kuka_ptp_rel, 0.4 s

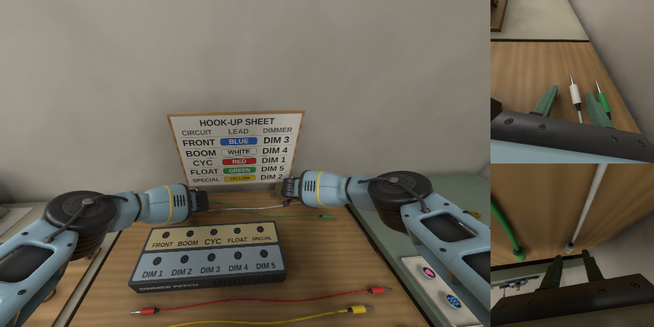R joints 100 20 -124 60 52 -80 -52, 632 -365 34, 29 -73 -62, 93 36 1, 37. L joints 98 11 -125 58 54 -83 -47, 621 275 16, 32 72 -61, 92 -40 1, 54. Torso joints 466. Base. Camera 162 -7 599, 80 -7 -60, -8 -100 0

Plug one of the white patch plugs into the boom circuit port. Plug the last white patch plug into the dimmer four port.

R: PTP_REL {A1 -2.06, A2 -1.08, A3 0.09, A4 -2.80, A5 -0.54, A6 1.35, A7 0.01}
L: PTP_REL {A1 -0.11, A2 -0.12, A3 0.01, A4 -0.23, A5 -0.01, A6 0.05, A7 -0.05}
